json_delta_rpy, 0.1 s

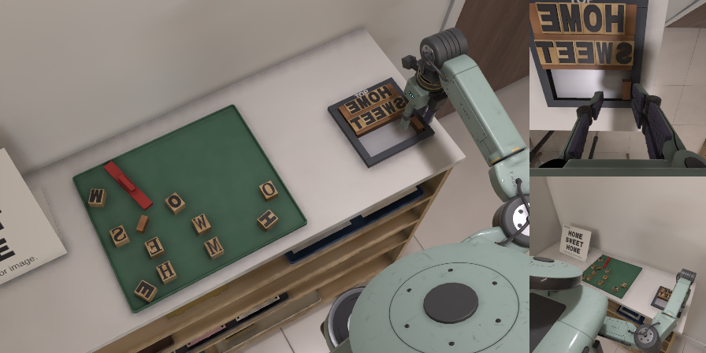R 530 -456 61, 0 0 -100, -15 -99 0, 46. Base. Camera 147 267 1226, 36 -27 -89, -61 -79 -1

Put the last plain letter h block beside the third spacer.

{"arm": {"position": {"x": 1.1, "y": 25.6, "z": 3.1}, "rotation": {"roll": 0.0, "pitch": 0.0, "yaw": 0.8}}}
